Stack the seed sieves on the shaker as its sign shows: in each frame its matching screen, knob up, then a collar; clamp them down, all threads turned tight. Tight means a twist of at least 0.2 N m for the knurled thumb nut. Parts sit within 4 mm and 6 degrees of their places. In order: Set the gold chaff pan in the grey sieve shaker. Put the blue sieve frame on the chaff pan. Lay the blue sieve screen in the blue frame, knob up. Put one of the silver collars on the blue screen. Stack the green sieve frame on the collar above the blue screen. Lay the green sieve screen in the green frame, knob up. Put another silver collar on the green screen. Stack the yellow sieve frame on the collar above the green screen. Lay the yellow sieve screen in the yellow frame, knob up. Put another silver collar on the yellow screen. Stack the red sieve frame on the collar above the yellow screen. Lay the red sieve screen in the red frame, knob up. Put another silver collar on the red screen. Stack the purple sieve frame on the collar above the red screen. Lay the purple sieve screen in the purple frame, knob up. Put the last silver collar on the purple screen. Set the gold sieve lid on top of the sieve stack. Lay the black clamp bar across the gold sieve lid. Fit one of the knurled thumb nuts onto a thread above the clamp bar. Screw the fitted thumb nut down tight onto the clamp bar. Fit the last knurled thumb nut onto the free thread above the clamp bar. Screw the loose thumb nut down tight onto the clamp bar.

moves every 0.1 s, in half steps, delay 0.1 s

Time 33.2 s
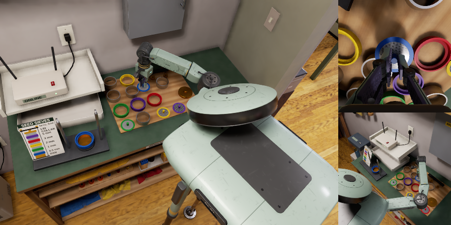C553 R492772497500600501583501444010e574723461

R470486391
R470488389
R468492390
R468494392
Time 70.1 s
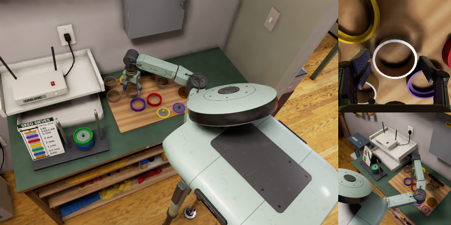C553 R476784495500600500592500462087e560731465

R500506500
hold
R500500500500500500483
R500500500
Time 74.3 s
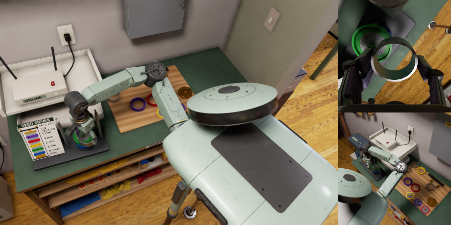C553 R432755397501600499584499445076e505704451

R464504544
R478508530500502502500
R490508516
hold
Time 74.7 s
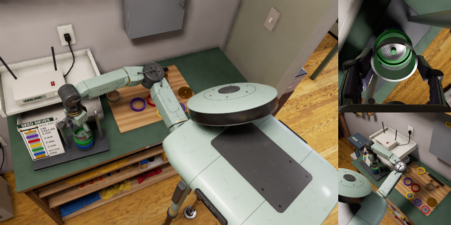C553 R425756405500600500583500444076e503705450

hold
hold
R500512500
R502524500
R502532500
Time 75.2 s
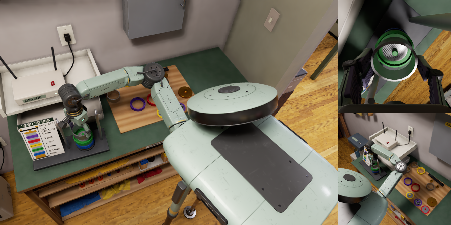C553 R425758405500600500583500444076e503706451

R500530500
R500524500
R500518500
R500508500
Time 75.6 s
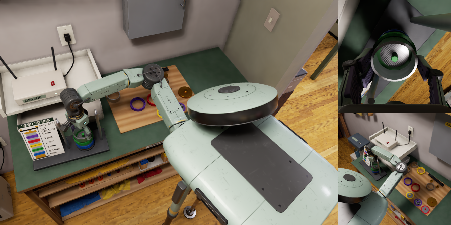C553 R426763405500600500583500444076e503709451

R500504500
hold
hold
R500502500500500500510
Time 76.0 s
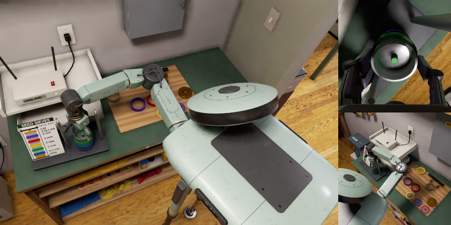C553 R426764405500600500583500444076e503709452

hold
hold
hold
R500490500
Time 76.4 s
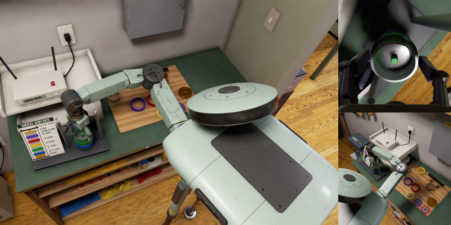C553 R426764405500600500583500444086e503709452

R500474500
R502460498
R503454495
R516460484502500500514
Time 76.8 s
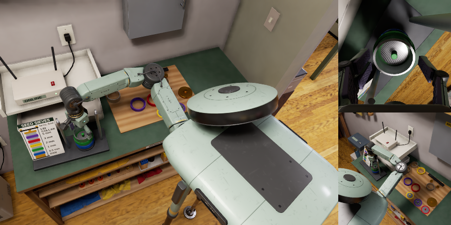C553 R426759405500600500583500444086e503707451

R534474467504498497500
R559488449505496495500
R578500438505496495500
R595508444506498497500
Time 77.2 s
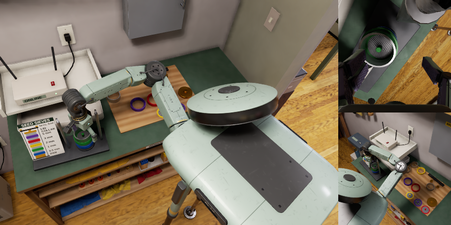C553 R434754397501600503584500445100e505702450

R607514458504498497500
R609516484503496495500
R605518511e569510530
R593520543501498496500e584522536
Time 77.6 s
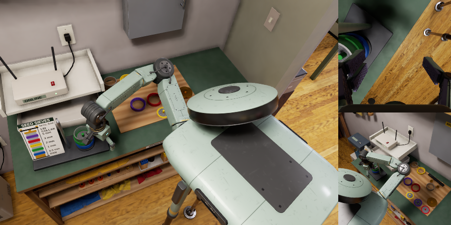C553 R455757391503600507585501447100e513699453

R577520572501500496500e599530538
R558518595
R540518607502502498500
R524516612502502498500
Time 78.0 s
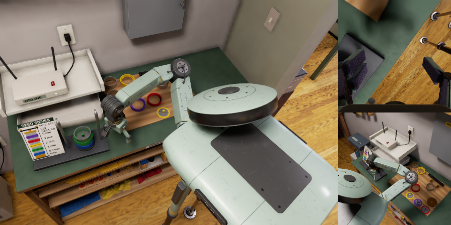C553 R470760406504600507585500447100e533705460

R515516615
R508516620502500498500
R504516621504502497500e557506500
R499516617e547486493
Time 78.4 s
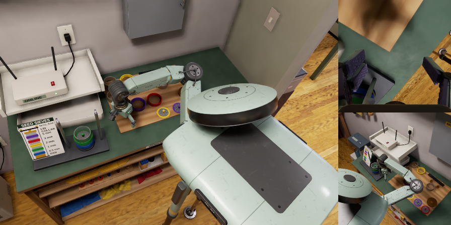C553 R473764429505600508585500447100e549712463

R497514618e538492494
R493514618
R491514619504502499500
R491514617
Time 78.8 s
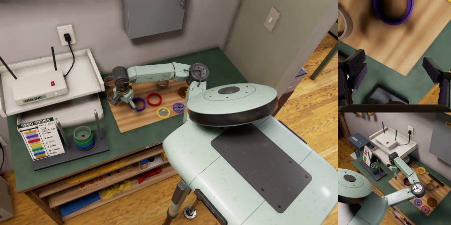C553 R472767453506599508584499446100e557712463

R491514617
R491514619
R489514617504502499500
R489516617
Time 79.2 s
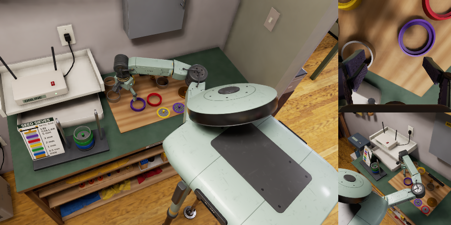C553 R470770480507599509583499445100e555716464

R487516617
R489518617
R489518615504502501500
R489518605
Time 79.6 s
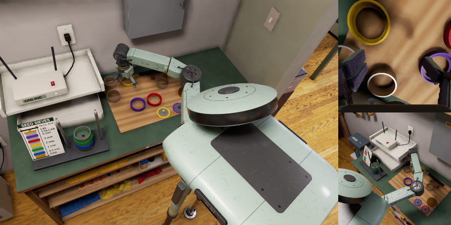C553 R468773503508599510583499444100e548719465

R489518589504500499500
R492520568504500499500
R492522542
R497518521
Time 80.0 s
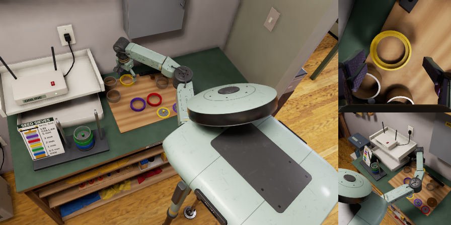C553 R467777518508599511583499444100e540722465

R497510507
R498502502
hold
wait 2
R500510500
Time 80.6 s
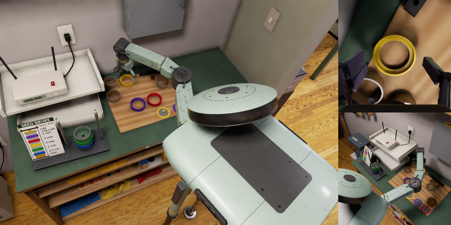C553 R467779519508599512583500444100e539722465

R500522500
R500534500
R498534500
R500530500
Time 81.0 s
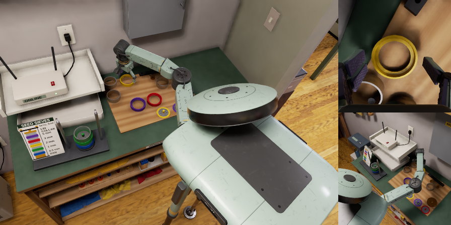C553 R466783519508599512583500444100e540725466

R500522500
R500512500
hold
hold
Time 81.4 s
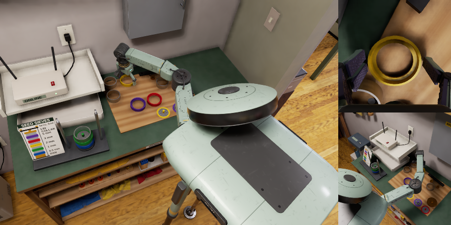C553 R466787519508599512583500444100e540727466

R500500500500500500481
hold
hold
hold
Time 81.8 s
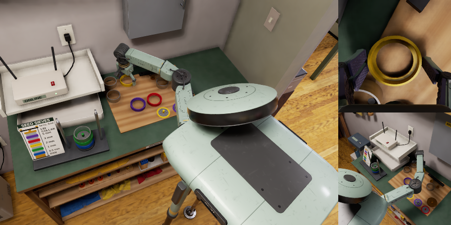C553 R466787519508599512583500444089e540727466

hold
hold
R500500500500500500492
hold
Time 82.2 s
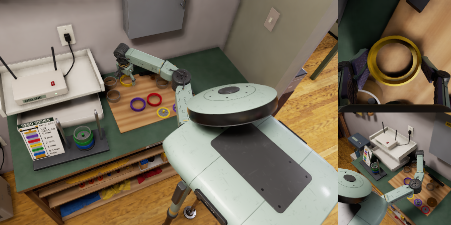C553 R466787519508599512583500444088e540727466

hold
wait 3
R500484500
R500468498
R500456488
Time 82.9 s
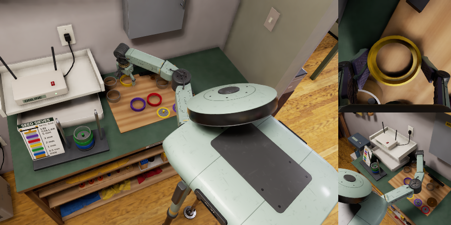C553 R466787519508599512583500444088e540726466

R504458471
R506462445
R508466418500502500500
R509470398
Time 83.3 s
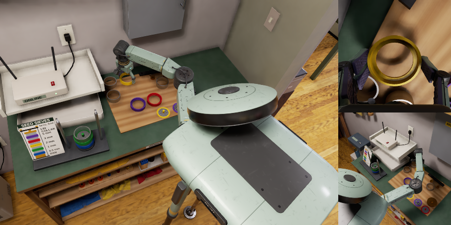C553 R467778513508599512583501444088e543721465

R512476391498502498500
R510478389e534486495
R510482389e528490496
R509482385498502500500
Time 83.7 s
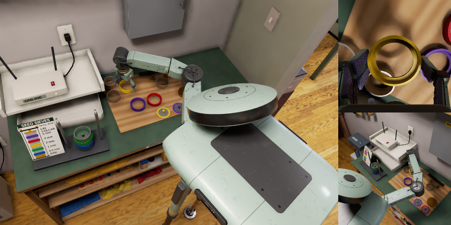C553 R469772489508599513582501443088e554716464

R508482388498504500500
R508482388
R508484388
R507484386498502498500
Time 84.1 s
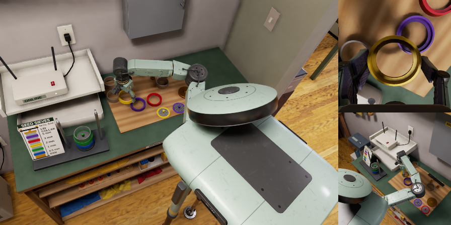C553 R471769466508599512581501442088e557713463

R505484386
R504484386
R501484385498502500500
R500484387
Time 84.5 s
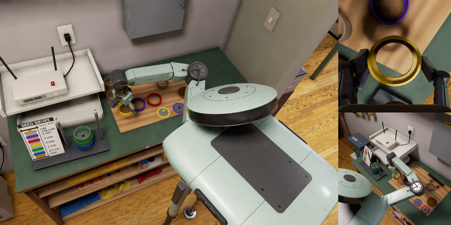C553 R472766446508599512581501441088e554709462

R497484385498502500500
R494484388498502498500
R489482386
R482482389498502500500
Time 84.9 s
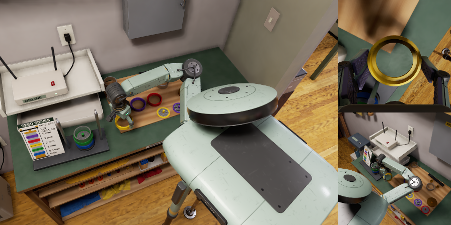C553 R472762420509599512580501440088e541702460

R472480391498504500500e408474477
R457480397e386500478
R442480407500504500500e381506471
R427482428498506500500
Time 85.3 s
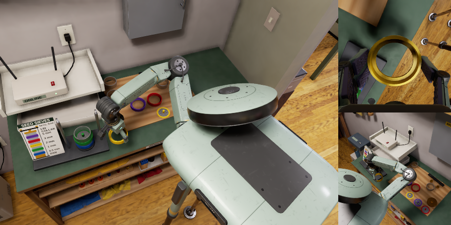C553 R465758399509599512579500438088e520699455

R416482454498506500500
R407484487498506502500
R399488515500506502500
R399492539500508502500
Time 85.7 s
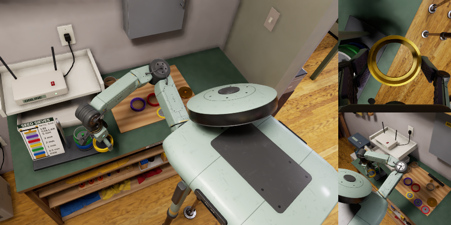C553 R448755391510599511576500435088e504698447

R407494554500508502500
R422498558500506502500
R439504551500504502500
R459508540
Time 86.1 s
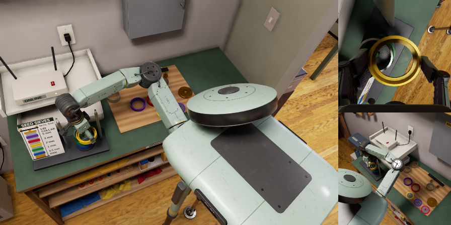C553 R431754399511599510573499431088e499700445

R475510526500502502500
R490508514
R497504507
hold
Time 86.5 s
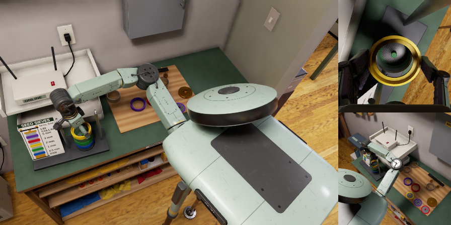C553 R425756405510599510572500430088e497702445

hold
R500508500
R500518500
R500522500
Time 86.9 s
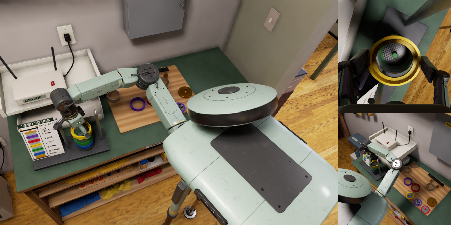C553 R425756405510599510572500430088e497702445

R500520500
R500516500
R500514500
hold
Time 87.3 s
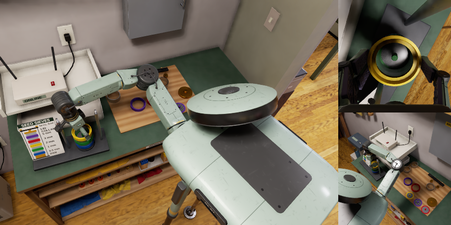C553 R425760405510599510572500430088e497704445

hold
hold
R500502500500500500510
hold
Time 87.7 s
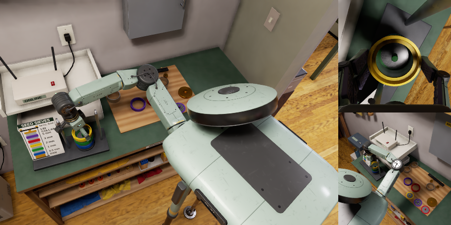C553 R425761405510599510572500430088e497704446

hold
hold
R500496500
R500482500
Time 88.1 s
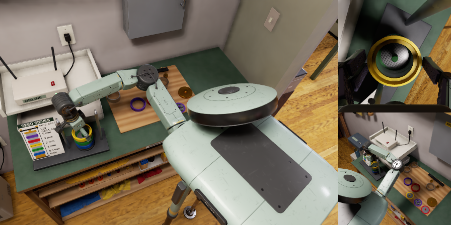C553 R425761405510599510572500430098e497704446

R500466500
R504454497
R511452490500500500460
R529462476500498500460
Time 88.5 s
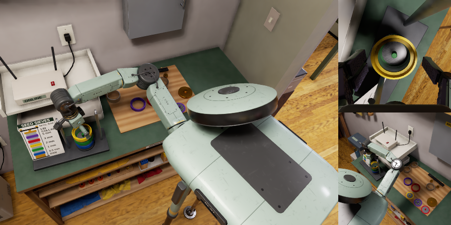C553 R426754405510599510572500430098e497702445

R550478458500494500460
R575494445498492502460
R590502440498492502460
R600510449498492500460
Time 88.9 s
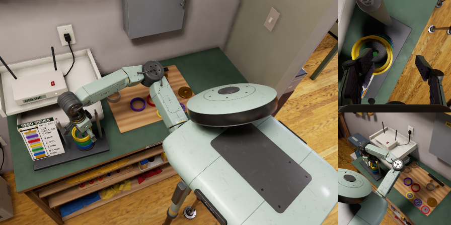C553 R440750395507599510575501434067e504697447

R604516465496492501460
R610522494496494501465
R608526522496496501500
R598526550496498501500
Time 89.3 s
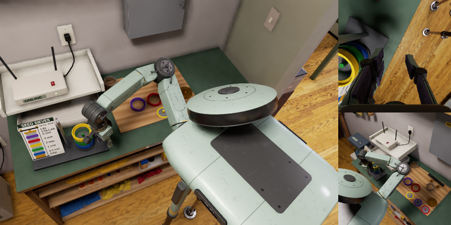C553 R461754392505599509578502437031e518698454

R593526567496498501500
R586524578496498501500
R581524585496498501500
R578524590496500501500e645544513
